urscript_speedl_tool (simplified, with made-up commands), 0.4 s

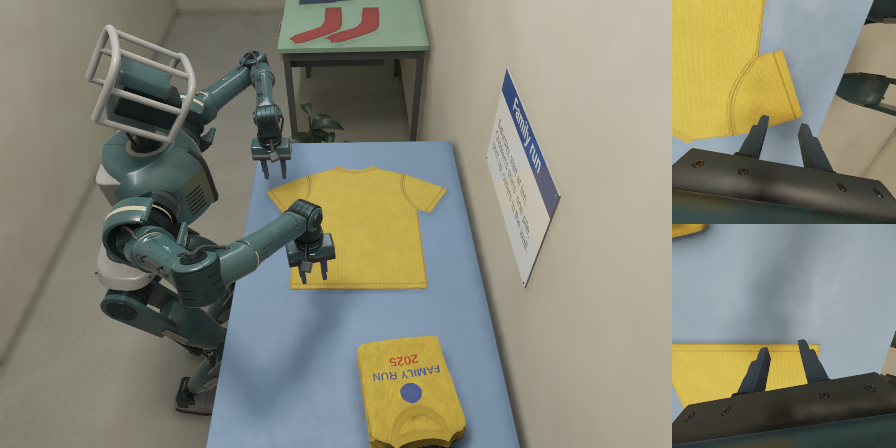R -83 1031 811, 3 100 -3, -98 3 -20, 40. L -213 1045 1214, 0 100 0, -100 0 1, 42. Base. Camera 1906, -2 72 69, 100 3 0

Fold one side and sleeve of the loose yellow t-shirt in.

right: speedl(in_tool([-0.093, 0.047, 0.042, -0.05, -0.03, 0.36]), a=5)
right: rq_move(163)
left: speedl(in_tool([0.000, 0.000, 0.020, 0.00, 0.00, 0.00]), a=5)
left: rq_move(157)
set_base([0.000, 0.000, 0.000])
